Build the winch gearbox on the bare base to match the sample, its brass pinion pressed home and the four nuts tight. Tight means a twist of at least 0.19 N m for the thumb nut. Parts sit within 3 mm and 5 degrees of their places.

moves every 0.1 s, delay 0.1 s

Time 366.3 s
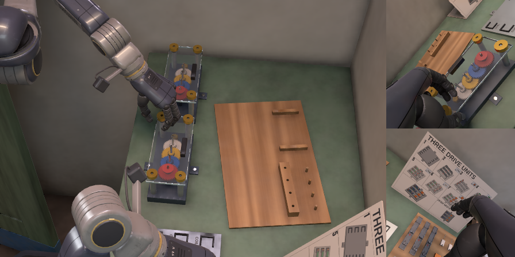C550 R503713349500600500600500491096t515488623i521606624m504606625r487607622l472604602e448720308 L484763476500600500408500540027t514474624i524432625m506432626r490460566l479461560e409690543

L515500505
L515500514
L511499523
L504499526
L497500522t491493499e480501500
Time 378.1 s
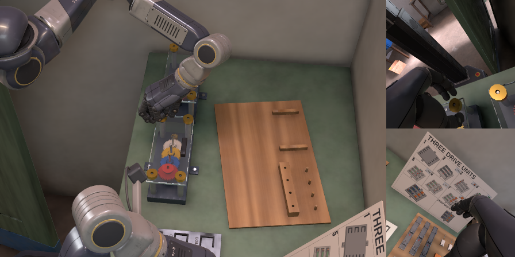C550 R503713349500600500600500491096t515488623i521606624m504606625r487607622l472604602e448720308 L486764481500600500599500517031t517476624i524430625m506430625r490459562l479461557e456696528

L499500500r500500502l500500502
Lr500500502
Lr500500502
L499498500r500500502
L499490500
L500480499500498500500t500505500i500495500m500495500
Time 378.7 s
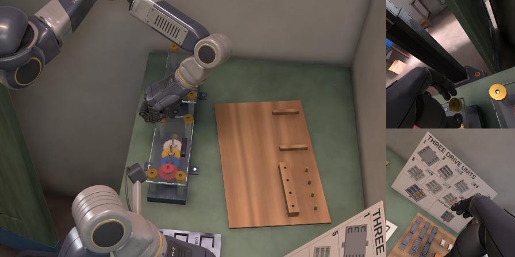C550 R503713349500600500600500491096t515488623i521606624m504606625r487607622l472604602e448720308 L486763481500600500599500517031t515476624i524430625m506430626r490459565l478461559e457696528

L502470494500494500500t500513500i500487500m500486500e500496499
L505463489500490500500t500519500i500482500m500481500e502503499
L509462485500486500500i500486500e505505497
L510466483500484500500e507504495
L508473485500486500500e507503495
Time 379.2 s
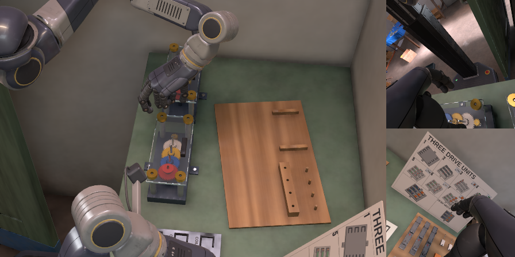C550 R503713349500600500600500491096t515488623i521606624m504606625r487607622l472604602e448720308 L490746476500600500594500534068t515494625i524412625m507411626r490459566l478461559e457695528

L505481489500490500500
L502491494500495500500
hold
hold
hold
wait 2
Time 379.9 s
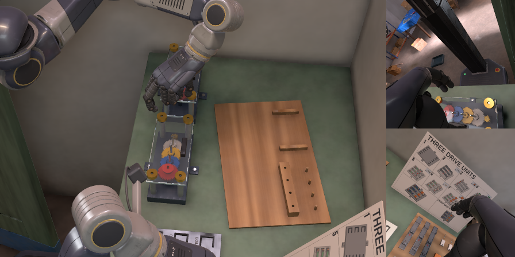C550 R503713349500600500600500491096t515488623i521606624m504606625r487607622l472604602e448720308 L492739472500600500589500545070t515496624i524411625m507411626r490459566l478461559e458695526

hold
L498500501
hold
hold
hold
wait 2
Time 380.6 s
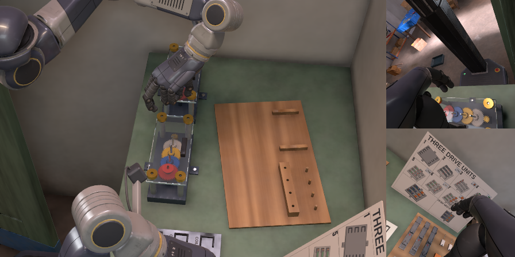C550 R503713349500600500600500491096t515488623i521606624m504606625r487607622l472604602e448720308 L492739472500600500589500545070t515496624i524411625m507411626r490459566l478461559e458695527

hold
L499499500
hold
hold
hold
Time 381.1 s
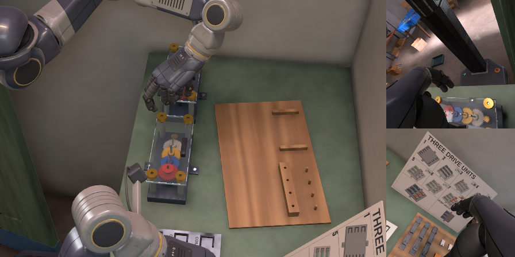C550 R503713349500600500600500491096t515488623i521606624m504606625r487607622l472604602e448720308 L492739472500600500589500545070t515496624i524411625m507411626r490459566l478461559e458695527

done
